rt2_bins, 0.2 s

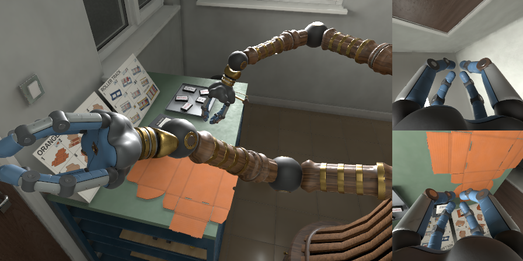R 802 -211 1008, 34 32 -89, 62 63 47, 22, tips 0 -21 179, 21 0 178, 0 21 179, -20 -1 178. L 908 550 1528, 54 73 42, 36 25 -90, 22, tips 0 21 179, 21 0 179, 0 -21 179, -21 0 179. Base. Camera 616 713 1783, 20 -72 -67, -97 -25 -2

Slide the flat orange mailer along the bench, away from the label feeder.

0 128 128 128 128 128 128 227 128 128 128 128 128 128 128 128 128 128 128 128 127 127 127 139 125 110 227 128 128 128 128 128 128 128 128 128 128 128 128 128 128 128
